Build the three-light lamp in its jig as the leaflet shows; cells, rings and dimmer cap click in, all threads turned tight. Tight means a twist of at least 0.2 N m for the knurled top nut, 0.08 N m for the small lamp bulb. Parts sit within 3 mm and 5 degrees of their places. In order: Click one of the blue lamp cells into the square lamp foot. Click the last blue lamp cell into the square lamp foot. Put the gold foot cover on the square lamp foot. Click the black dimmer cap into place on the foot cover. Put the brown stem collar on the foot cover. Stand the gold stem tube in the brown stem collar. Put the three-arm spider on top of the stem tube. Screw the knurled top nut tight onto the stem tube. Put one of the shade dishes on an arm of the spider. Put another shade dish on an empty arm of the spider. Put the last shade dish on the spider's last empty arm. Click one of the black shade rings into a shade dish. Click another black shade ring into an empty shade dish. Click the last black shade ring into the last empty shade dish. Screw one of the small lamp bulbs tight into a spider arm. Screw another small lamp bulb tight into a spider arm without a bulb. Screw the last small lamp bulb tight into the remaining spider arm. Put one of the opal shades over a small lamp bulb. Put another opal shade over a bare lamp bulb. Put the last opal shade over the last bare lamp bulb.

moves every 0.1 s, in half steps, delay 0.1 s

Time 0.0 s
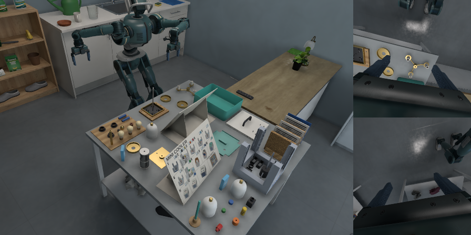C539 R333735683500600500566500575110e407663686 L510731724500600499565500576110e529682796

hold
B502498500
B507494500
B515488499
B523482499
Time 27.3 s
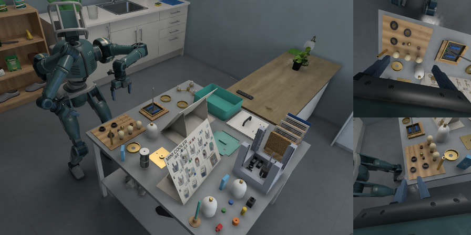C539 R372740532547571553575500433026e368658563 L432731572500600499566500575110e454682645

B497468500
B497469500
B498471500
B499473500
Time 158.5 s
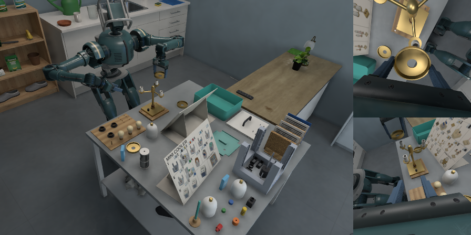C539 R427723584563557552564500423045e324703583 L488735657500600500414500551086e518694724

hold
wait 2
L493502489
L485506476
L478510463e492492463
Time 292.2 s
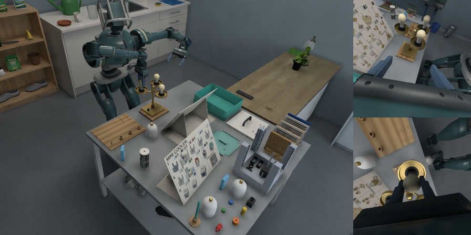C539 R458734620501600500448500585039e394661587 L512723684459558429414500550099e498702787

R496502500498614502500
R496502500498614502500e503466529
R496502500498612504500
R496502500496614503500e506480521
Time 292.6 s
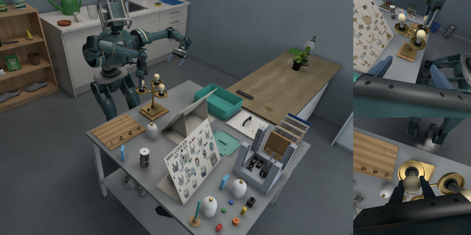C539 R459734620501600501531499595039e393654592 L512723684459558429414500550099e498702787

R496502500496614503500e505488513
R498502502496614503500e505494509
R498502502496612503500e506500503
R498502502498612504500e506500501
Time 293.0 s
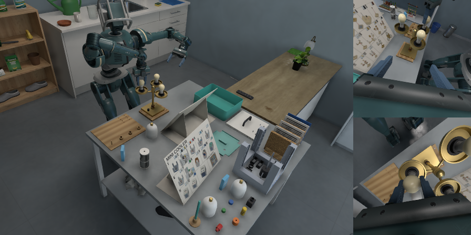C539 R458734619501600501593499537039e393652594 L511723684459558429414500550099e498702787

R498502502498604504500e506498503
R500502502498566504500
R500502502
hold
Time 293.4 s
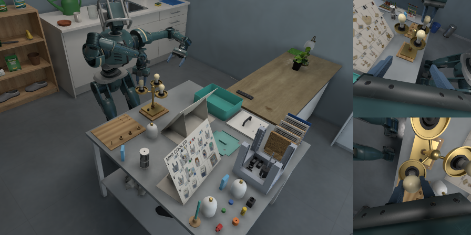C539 R458734619501600500597499477039e393651595 L511723684459558429414500550099e498702787

R500502502502500502500
hold
R500502502502500502510
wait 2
R500500500500498502500
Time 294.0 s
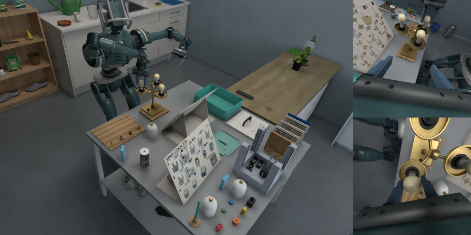C539 R458734620501600500597499476050e394651595 L512723684459558429414500550099e498702787

R500500500500490502500
R502500500502452500500
R500500500502410498500
R500498500502392498500e497528477
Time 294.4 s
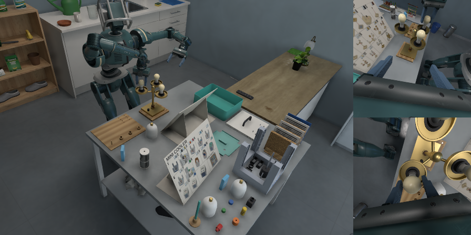C539 R458734620500600500600500493049e394653593 L512723684459558429414500550099e498702787

R500500500502386500500
R502500500502386500500e502530480
R500500500502388500500
R500500500502388500500e500526482
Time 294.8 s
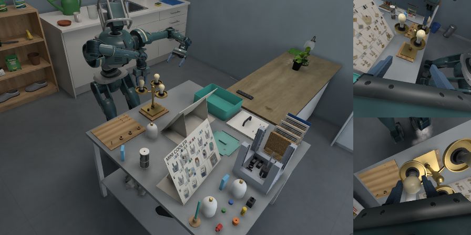C539 R458734620500600500578500562049e394660588 L512723684459558429414500550099e498702787

R500500500502386500500
R500500500502386500500e502526486
R500500500502386500500
R500500500502386500500e501522488
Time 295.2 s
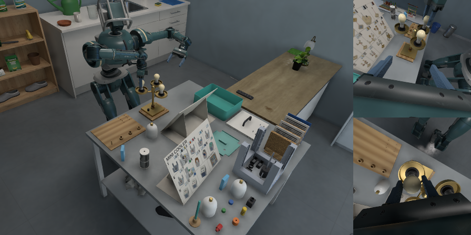C539 R458734620500600500493500600049e394666584 L512723684459558429414500550099e498702787

R500500500502388500500
R500500500502388500500e501522490
R500502500504388500500
R500500500504386500500e501520492
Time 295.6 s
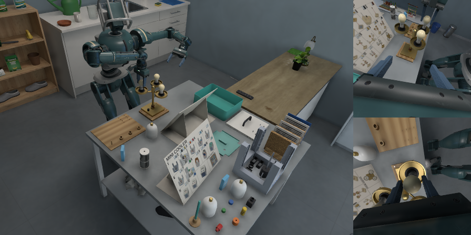C539 R458734620500600500419500559049e395671582 L512723684459558429414500550099e498702787

R502500500502388498500
R502500500502386498500e503518494
R500500500502386500500
R500500500502386500500e504516497
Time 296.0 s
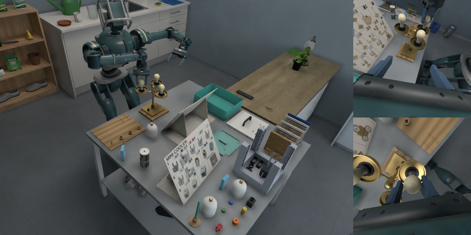C539 R458734620500600500403500476049e395676580 L512723684459558429414500550099e498702787

R500500500502388498500
R500500500502386498500
R500500500502386500500e502514496
R500500500502386500500
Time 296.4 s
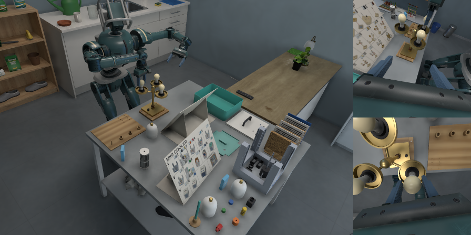C539 R458734620500600500455500410049e396681579 L511723684459558429414500550099e498702787

R500500500502396500500
R500500500500436500500
hold
hold
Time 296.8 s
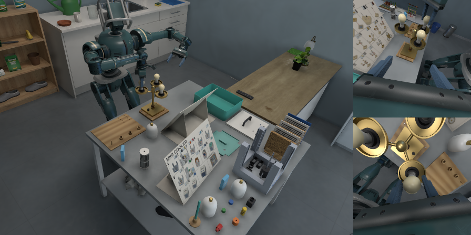C539 R458734620500600500525500403049e396684578 L512723684459558429414500550099e498702787

hold
R500500500500500500488
hold
hold
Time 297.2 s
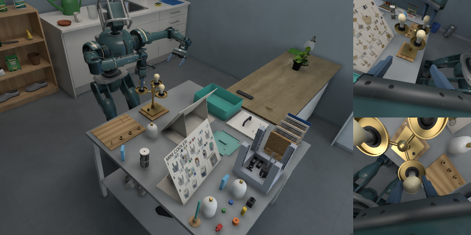C539 R458734620500600500526500403043e396684578 L512723684459558429414500550099e498702787

hold
R500500500500526500500e498490502
R500500500500572500500
R500502500498604500500e498484504
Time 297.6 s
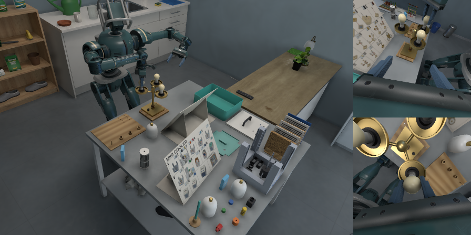C539 R458734620500600500518500402040e396683579 L512723684459558429414500550099e498702787

R500502500498612500500
R500502500498612500500e496482503
R500502500498612500500
R500502500498612502500
